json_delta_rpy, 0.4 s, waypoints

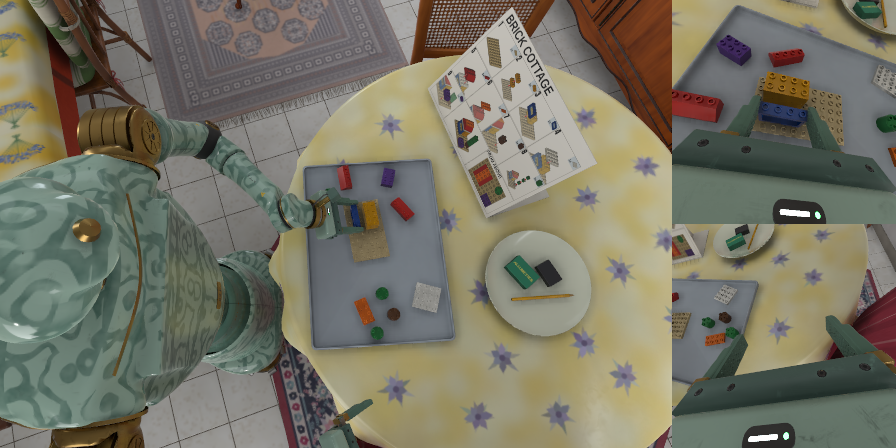R 463 -297 166, 72 26 -64, 34 -94 0, 110. L 459 189 51, 78 9 -62, 12 -99 0, 63. Base. Camera 384 -83 1039, 2 25 -97, 100 -6 1

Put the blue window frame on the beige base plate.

{"right": {"position": {"x": 1.2, "y": 0.5, "z": -0.2}}, "left": {"position": {"x": -0.3, "y": 0.2, "z": -0.3}, "rotation": {"roll": 0.2, "pitch": 0.2, "yaw": 0.1}, "grip": 0.48}, "base": {"forward": 0.0, "left": -0.1, "turn_left": 0.0}}
